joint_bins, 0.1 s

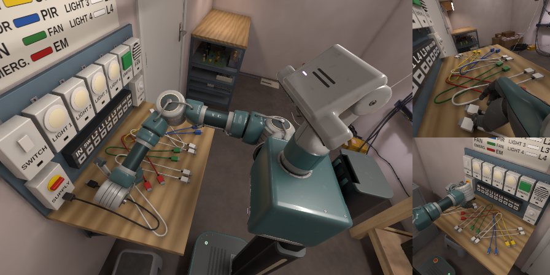R joints 90 7 -118 82 -107 112 36, 560 -90 48, 58 -38 -72, -56 -83 -2, 20, tips 15 23 125, 15 71 125, 6 44 74, -10 40 66, -22 39 59. Torso joints 701. Base. Camera 253 312 738, 3 -71 -71, -97 -19 15

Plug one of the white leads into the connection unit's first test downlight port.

127 128 125 122 125 125 122 57 128 128 128 128 128 128 128 128 128 128 128 128 128 128 128 128 128 128 128
